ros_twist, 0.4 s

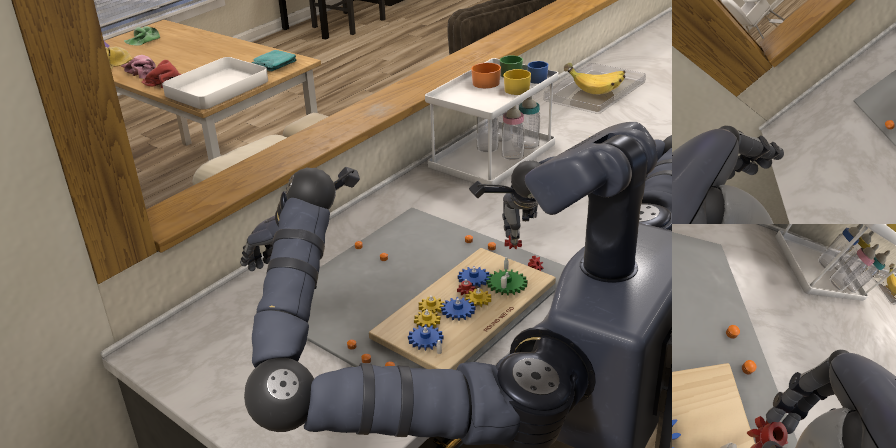R 399 -413 108, 0 0 -100, 56 -83 0, 13, tips 15 31 124, 23 58 125, 6 59 126, -10 42 56, -22 42 51. L 541 159 319, 0 0 -100, -99 13 0, 96, tips 15 12 123, 21 -106 124, 4 -106 125, -13 -107 122, -28 -104 102. Base. Camera -274 998 1109, 55 -66 -52, -80 -59 -10

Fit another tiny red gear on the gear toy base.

right_twist: {linear: {x: 0.009, y: 0.008, z: 0.000}, angular: {x: 0.00, y: 0.00, z: 0.00}}
right_gripper: {position: 0.000}
right_thumb: {thumb_x: 0.000, thumb_y: 0.000, thumb_z: 0.000}
right_index: {index_x: 0.000, index_y: 0.000, index_z: 0.000}
right_middle: {middle_x: 0.000, middle_y: 0.000, middle_z: 0.000}
right_ring: {ring_x: 0.000, ring_y: 0.000, ring_z: 0.000}
right_little: {little_x: 0.000, little_y: 0.000, little_z: 0.000}
left_twist: {linear: {x: 0.000, y: 0.000, z: 0.000}, angular: {x: 0.00, y: 0.00, z: 0.00}}
left_gripper: {position: 0.096}
left_thumb: {thumb_x: 0.000, thumb_y: 0.000, thumb_z: 0.000}
left_index: {index_x: 0.000, index_y: 0.000, index_z: 0.000}
left_middle: {middle_x: 0.000, middle_y: 0.000, middle_z: 0.000}
left_ring: {ring_x: 0.000, ring_y: 0.000, ring_z: 0.000}
left_little: {little_x: 0.000, little_y: 0.000, little_z: 0.000}
cmd_vel: {linear: {x: 0.000, y: 0.000}, angular: {z: 0.000}}
